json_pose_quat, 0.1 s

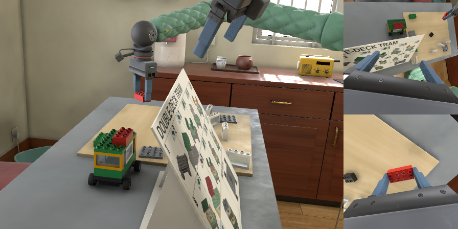R 859 -327 79, 0 0 -100, 42 -91 0, 62. L 789 305 349, 26 -42 -87, -67 -73 16, 110. Base. Camera 997 1031 440, -17 -94 -30, -99 16 5
{"right": {"position": [0.859, -0.327, 0.079], "rotation": [0.001, -0.976, -0.216, 0.001], "gripper": 0.062}, "left": {"position": [0.789, 0.305, 0.349], "rotation": [0.161, 0.908, -0.331, 0.201], "gripper": 0.110}, "base": [0.000, 0.000, 0.000]}

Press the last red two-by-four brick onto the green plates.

{"right": {"position": [0.869, -0.287, 0.105], "rotation": [0.001, -0.950, -0.313, 0.001], "gripper": 0.051}, "base": [0.000, 0.000, -0.001]}
